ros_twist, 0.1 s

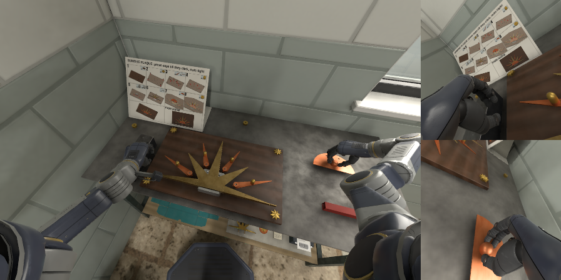R 480 -538 34, 0 0 -100, 64 77 0, 19, tips 15 29 124, 24 64 125, 5 62 125, -10 40 62, -21 40 56. L 475 245 92, 40 2 -92, -92 0 -40, 19, tips 15 -30 125, 24 -64 125, 6 -64 125, -10 -40 66, -22 -39 60. Base. Head 0 53. Camera 108 -2 683, 60 0 -80, 0 -100 0

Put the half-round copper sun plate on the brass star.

right_twist: {linear: {x: -0.018, y: 0.119, z: 0.196}, angular: {x: 0.00, y: 0.00, z: 0.00}}
right_gripper: {position: 0.005}
right_thumb: {thumb_x: -0.003, thumb_y: -0.024, thumb_z: 0.018}
right_index: {index_x: 0.001, index_y: 0.010, index_z: 0.012}
right_middle: {middle_x: 0.000, middle_y: 0.000, middle_z: 0.000}
right_ring: {ring_x: 0.000, ring_y: 0.000, ring_z: 0.000}
right_little: {little_x: 0.000, little_y: 0.000, little_z: 0.000}
left_twist: {linear: {x: 0.000, y: 0.000, z: 0.000}, angular: {x: 0.00, y: 0.00, z: 0.00}}
left_gripper: {position: 0.019}
left_thumb: {thumb_x: 0.000, thumb_y: 0.000, thumb_z: 0.000}
left_index: {index_x: 0.000, index_y: 0.000, index_z: 0.000}
left_middle: {middle_x: 0.000, middle_y: 0.000, middle_z: 0.000}
left_ring: {ring_x: 0.000, ring_y: 0.000, ring_z: 0.000}
left_little: {little_x: 0.000, little_y: 0.000, little_z: 0.000}
cmd_vel: {linear: {x: 0.000, y: 0.000}, angular: {z: 0.00}}
head: {pan: 0.00, tilt: 0.00}
